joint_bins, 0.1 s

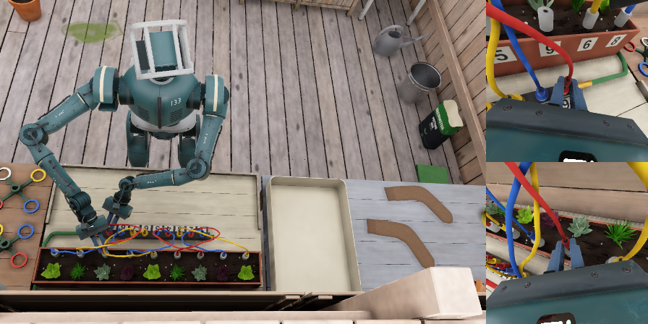R joints 76 51 -94 93 54 -27 33, 621 -196 175, 69 38 -61, 48 -88 -1, 12. L joints 69 -9 -107 73 18 -55 86, 508 -195 90, 69 -37 -62, -47 -89 1, 12. Torso joints 457. Base. Camera 1037 92 1775, -45 15 -88, 3 99 16

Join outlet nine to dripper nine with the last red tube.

127 128 128 128 127 128 128 0 127 127 128 127 127 129 128 0 128 128 128 128
